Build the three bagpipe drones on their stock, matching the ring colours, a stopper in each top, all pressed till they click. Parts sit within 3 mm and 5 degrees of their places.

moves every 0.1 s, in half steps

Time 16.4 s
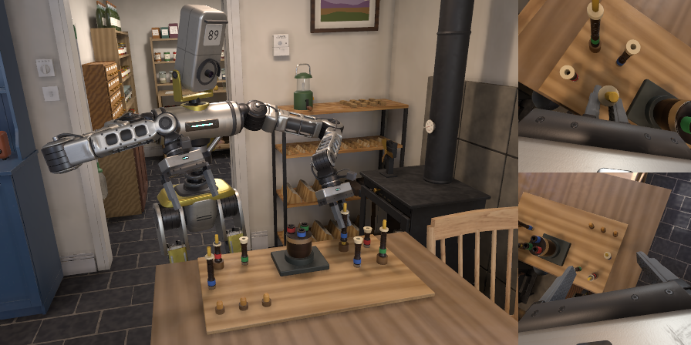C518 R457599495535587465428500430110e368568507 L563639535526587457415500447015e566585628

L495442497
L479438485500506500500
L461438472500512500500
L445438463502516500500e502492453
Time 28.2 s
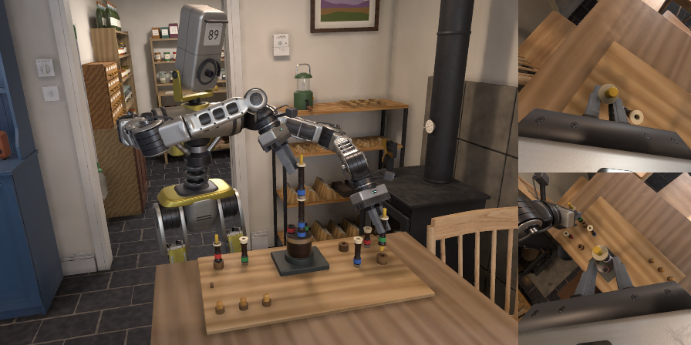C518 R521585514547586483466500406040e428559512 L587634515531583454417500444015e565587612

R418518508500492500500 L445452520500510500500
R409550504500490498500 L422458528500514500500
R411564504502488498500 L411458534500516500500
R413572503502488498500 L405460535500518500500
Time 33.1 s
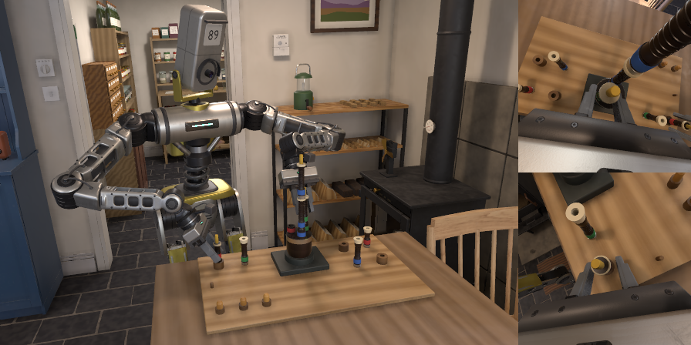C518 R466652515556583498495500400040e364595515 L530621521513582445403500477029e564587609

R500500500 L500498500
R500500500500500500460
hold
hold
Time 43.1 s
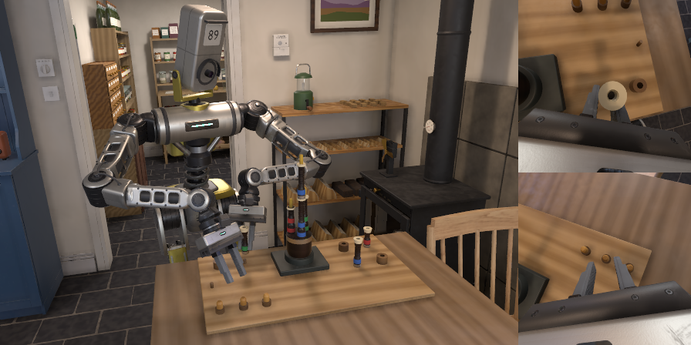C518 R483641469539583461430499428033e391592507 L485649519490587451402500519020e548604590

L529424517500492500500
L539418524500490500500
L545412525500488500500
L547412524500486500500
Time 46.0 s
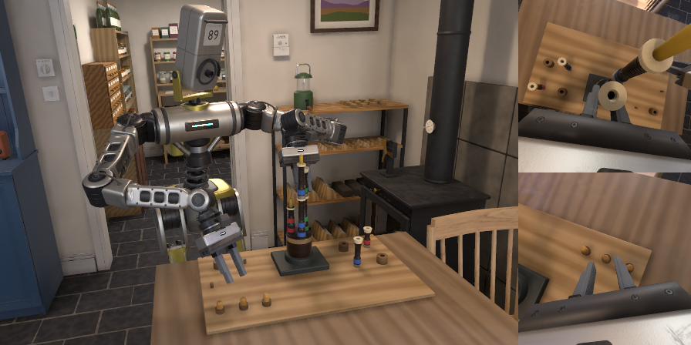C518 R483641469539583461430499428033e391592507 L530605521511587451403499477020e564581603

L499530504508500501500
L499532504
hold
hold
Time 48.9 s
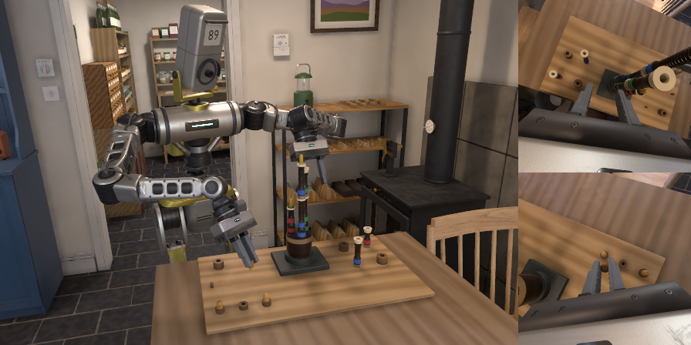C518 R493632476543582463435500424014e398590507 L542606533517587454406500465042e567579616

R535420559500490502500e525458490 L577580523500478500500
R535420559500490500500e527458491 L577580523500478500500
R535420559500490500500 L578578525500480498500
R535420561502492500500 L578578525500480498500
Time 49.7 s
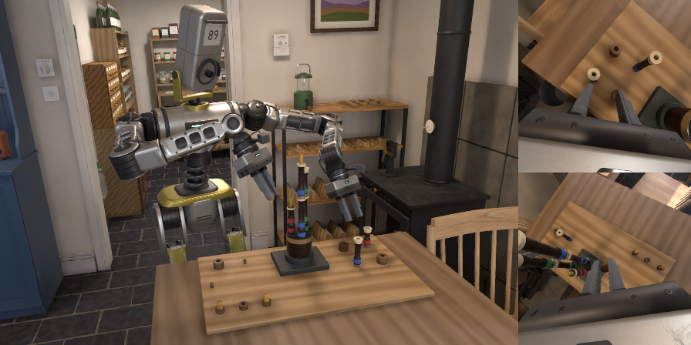C518 R508597502547583470446500416014e413573506 L574639543530587461421499438042e566581635

R535418559500490500500 L539538513500490498500
R535422559500490500500 L522524508500494498500
R539422558500490500500 L511512502500496500500
R547426557500490500500 L506506501
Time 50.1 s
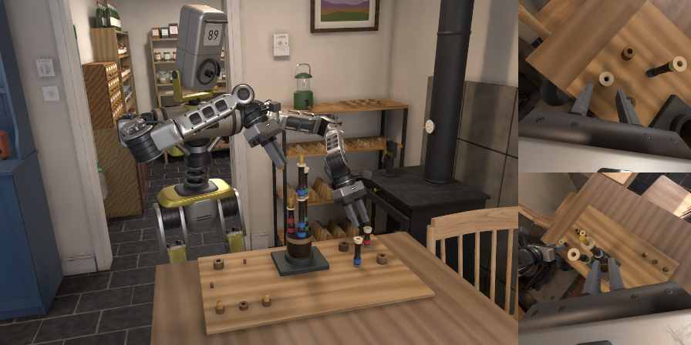C518 R516579514549583473452500412014e423562509 L579644545532587462424500435042e566582636

R558440551500490500500
R564462541500490498500
R561494522500492498500
R549520503500494498500
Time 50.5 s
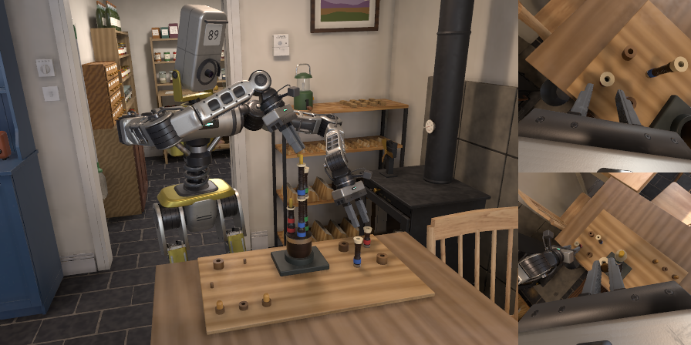C518 R529574522551583476458500409014e436556517 L579644545532587462424500435042e566582636

R530528497
R514524498
R504514499500500500500
R502508500
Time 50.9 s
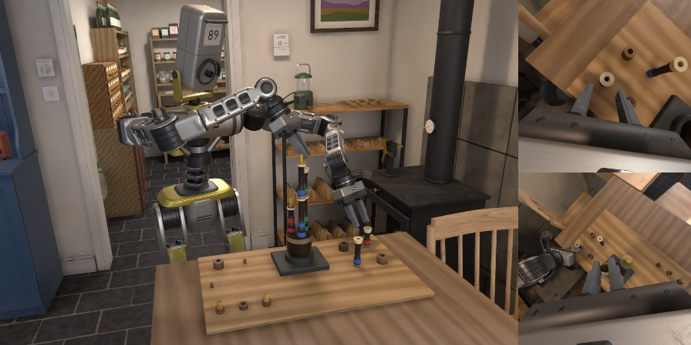C518 R532578521551583477459500409014e438558518 L579644545532587462424500435042e566582636

hold
hold
hold
R498508500
R496516503500500498500
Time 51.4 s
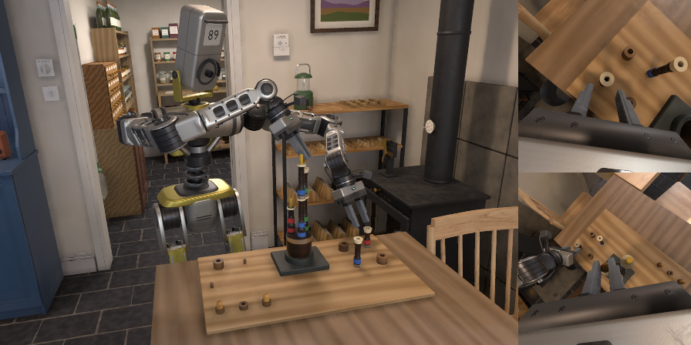C518 R532580521551583477459500409014e438558518 L579644545532587462424500435042e566582636

R498520502
R500520500
R500522500
R500524500
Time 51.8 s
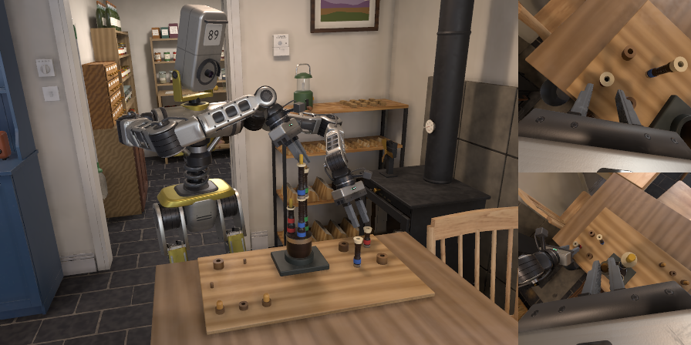C518 R532584522552582477459500409014e437561517 L579644545532587462424500435042e566582636

R500522498500500502500
R498526498503500506500
R500528498
hold
hold
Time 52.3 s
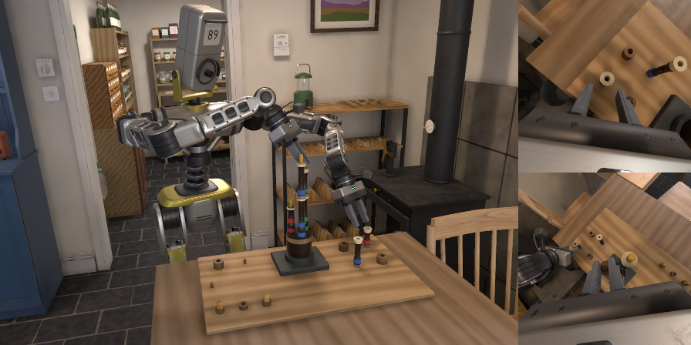C518 R532584522553582476459500409014e437562517 L578643545532587462424500435042e566582636

R500520498 L503512495
R500516498501500504500 L506524491
R500510500 L510536488e500512486
R500506500500500502500 L514542485e498516480
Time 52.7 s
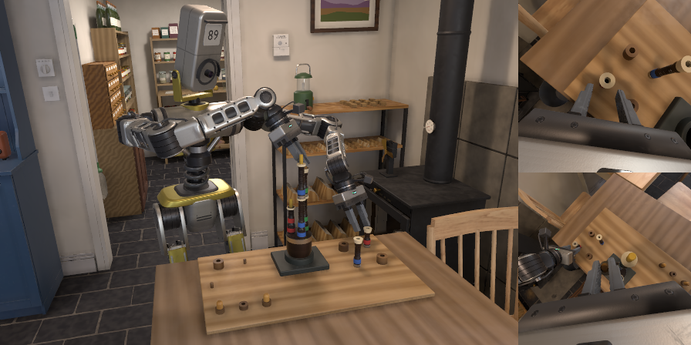C518 R532584522552582476459500409014e437562517 L580648544532587462424500435042e566584634

R500504500 L515544481e498518478
L515544483
R500502498 L512532486
L506522491
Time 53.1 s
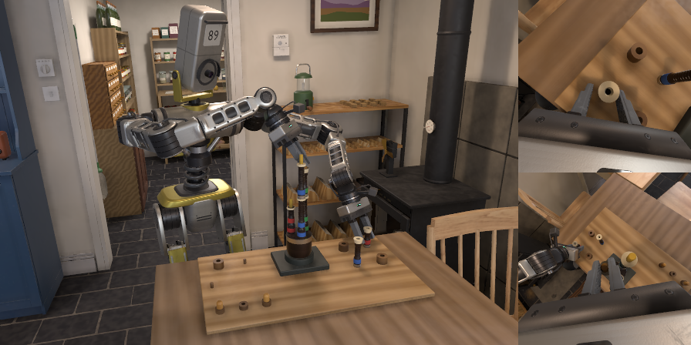C518 R532584522552582476459500409014e437562517 L583657540532587462424500435042e565588630

L505510495
R500502500500500500500 L502504500
hold
R500502500500500500513 L500500500500500498460
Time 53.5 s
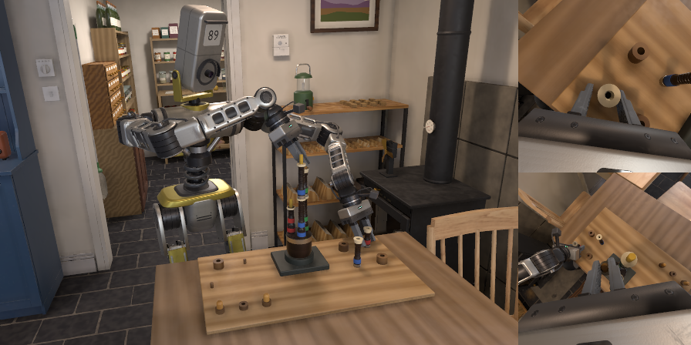C518 R532584521552582476459500409014e437562517 L583658540532587462424500435042e565589629

L500500500500500500460
L500500500500500500460
R500500500 L500500500500500500480
hold
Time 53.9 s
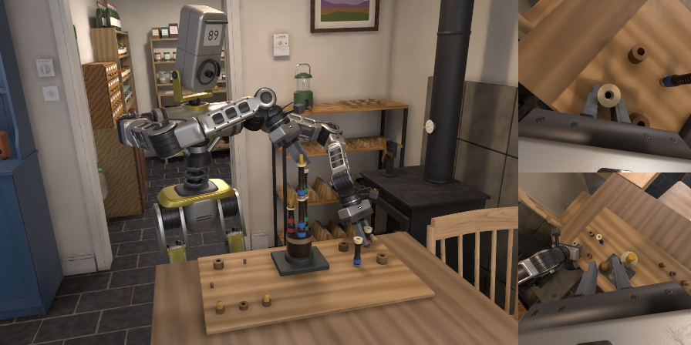C518 R532585521552582476459500409027e437562517 L583658539533587462424500435020e565589629

hold
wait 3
R492488503 L500488500
R485474507 L500472500
R472456511 L498454500
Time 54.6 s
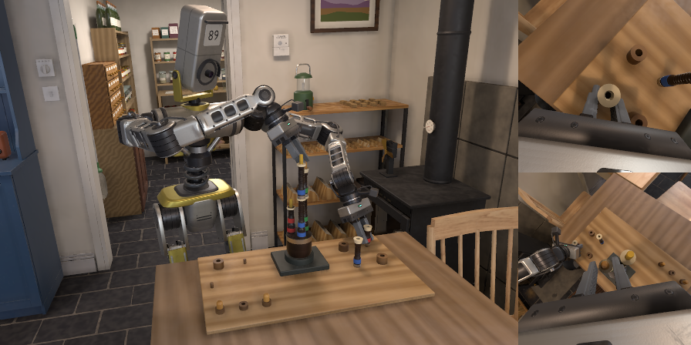C518 R530582522552582476459500409027e436561516 L583656539532587462424500435020e565588630

R461450509500502500507 L490444500
R445480489500506502500 L468442502500498500500
R435522463500510502500 L443446502
R433556445502512502500 L427444503500496500500
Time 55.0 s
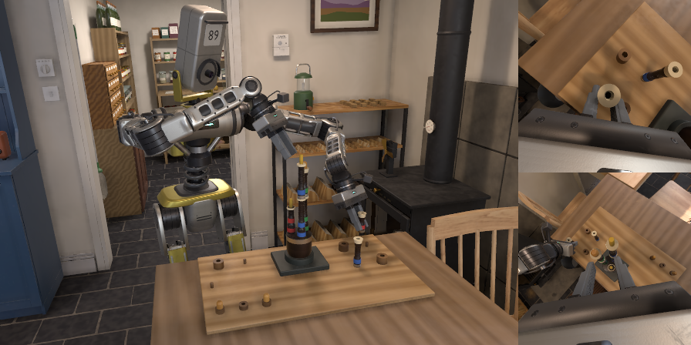C518 R519578520551582474455500410034e428559511 L576644540533587462425500434020e566584631

R439568440502514502500 L419442504500494500500
R441572441502514502500 L416442505
R443574441500514502500 L413444503500496500500
R442574439500514502500 L415444503500494500500
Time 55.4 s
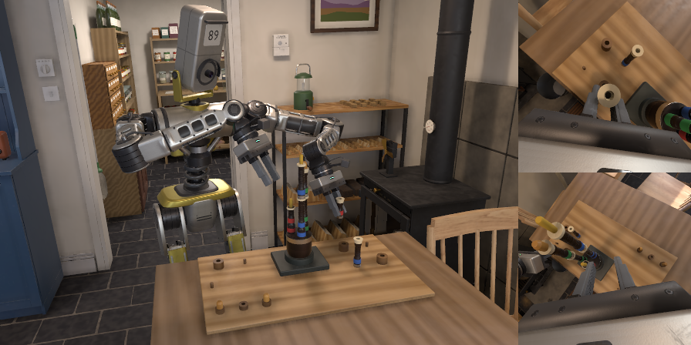C518 R506594507547583470446500416034e413569506 L558631541534586463427500432020e567584628

R442572439500512502500 L415442503
R441572441500512502500 L415442503502496502500e497504440
R441572441500514500500 L415442503502496502500e493502426
R442574439502514500500 L414442499500494500500e489494415
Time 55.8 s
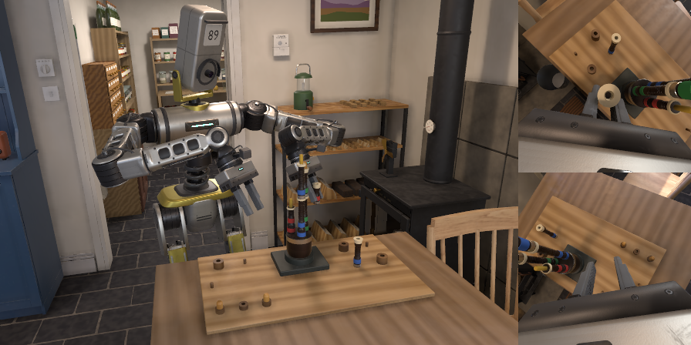C518 R494609494543583466438500421034e399578504 L540618541535587465429500429020e566585615

R442574439502514502500 L415442493e488472407
R443572441500514502500 L421442477500496500500e482446398
R443572441500512502500 L431442464502496502500e474432399
R442570439500512502500 L453452441502496502500e474426419
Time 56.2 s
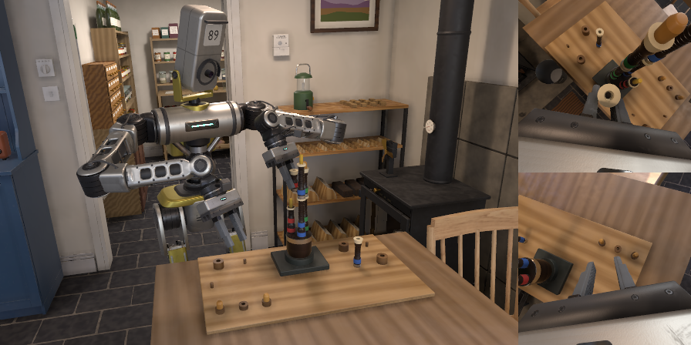C518 R481625480539584463431500428034e388585505 L523605537537587466432500427020e562575594

R443570443500514502500e460530513 L477466425e473426440
R450562450500512500500e468528512 L493482426498498500500e479436461
R458552459500510500500 L501494439e484450476
R472532470500506500500 L503502461
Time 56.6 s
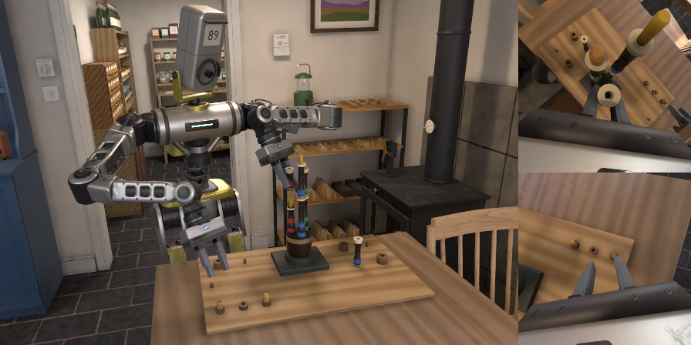C518 R471639469535585460425500434034e381590508 L520601522537587467433500426020e557561584

R483522483500504500500 L503512481
R492512491 L501512492
R495506497 L499508496
L500502498
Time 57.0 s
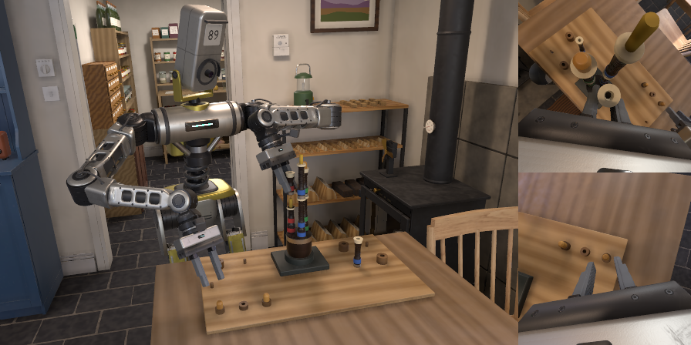C518 R468642467535585459424500435034e380591508 L521603519537587466433500426020e556562583

R500500500
hold
hold
L502510502
L502520502
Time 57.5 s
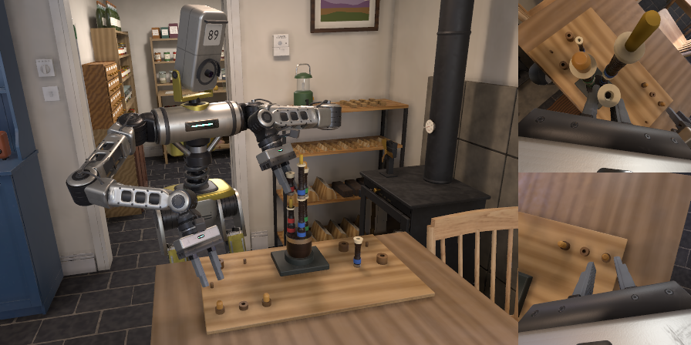C518 R468642467535585459424500435034e380591508 L521603519537587466433500426020e556562583

L502526502
L500524500
L500526500
L500528500
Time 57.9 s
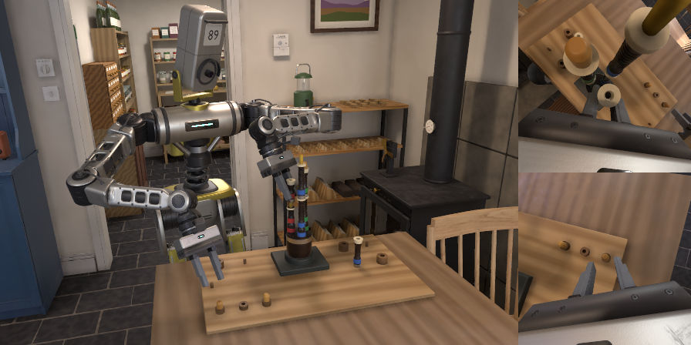C518 R468642467535585459424500435034e380591508 L521609519537587466433500426020e557565583

L500528502502500500500
L501528504
L501526504504500501500
L501530508
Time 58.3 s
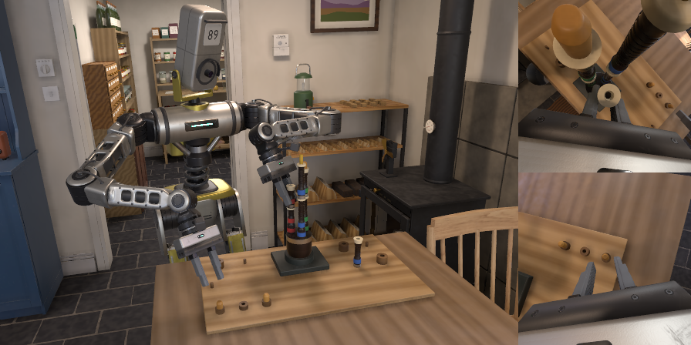C518 R468642467535584459424500435034e380590508 L521613520537586466433500426020e557567583

L501532508509500503500
hold
hold
R503510495 L503526506507500503500
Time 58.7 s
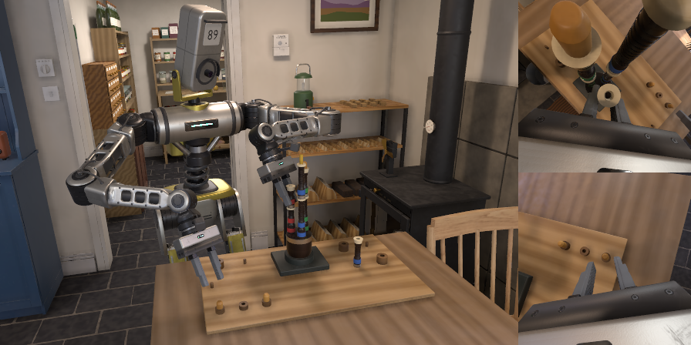C518 R468642467535584459424500435034e380591508 L521613519537586466433500426020e557567583

R507522493 L503522504506500501500
R510534490500500502500 L503516504
R512542486 L502512502504500501500
R513544483
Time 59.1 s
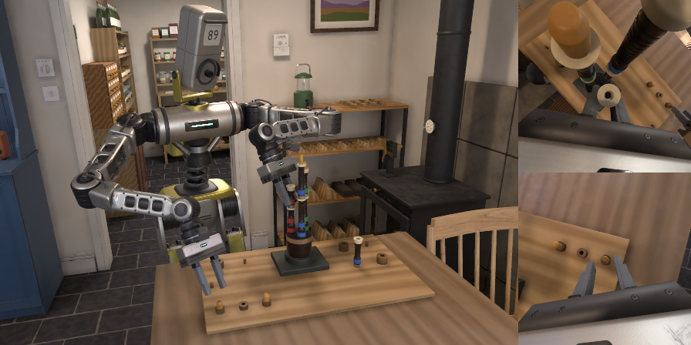C518 R470648465534585459424500435034e383593509 L521613519537587466433500426020e557567583

R513540483500502500500 L502510502
R512532488
R508522490
R505510495 L500508502502500500500
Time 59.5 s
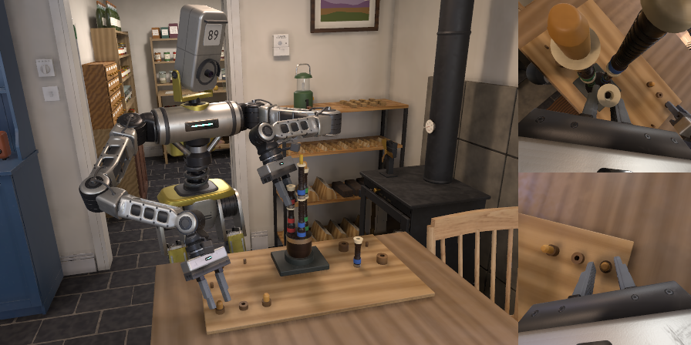C518 R472655462534585459423500436034e387596509 L521613519537587466433500426020e557567583

hold
hold
R500500500500500500466 L502510502502500500511
hold
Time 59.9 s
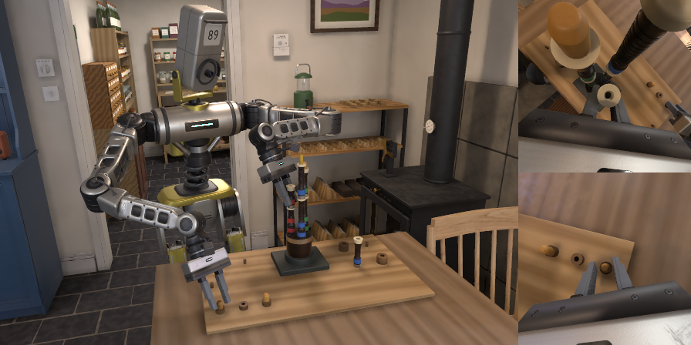C518 R472656462534585459423500436015e387596509 L521613519537587466433500426024e557567583

hold
L500500500
hold
hold
R500486500 L494488503
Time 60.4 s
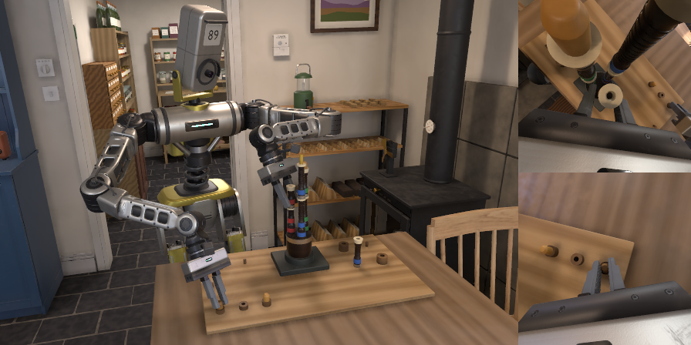C518 R472656462533585459423499436014e387596509 L521614520537587467433501426031e557568583

R502470502 L489476508
R507452505500498500500 L484458515
R513442514500496500500 L484450523500500500511
R528432532502490500500 L501464540500504500500
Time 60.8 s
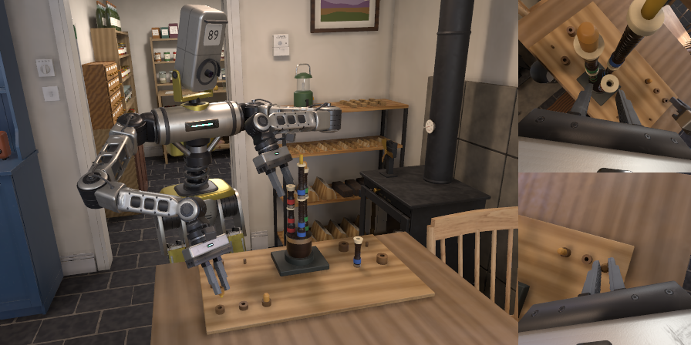C518 R474645464535585460425500434014e387593508 L518605524537587467432501426042e556564583

R543428547502486500500 L524486557500508500500e532488555
R553424558500484500500 L548516563500510500500
R555424559500484500500 L559538559500512500500
R555426559500484500500 L568552543500514500500
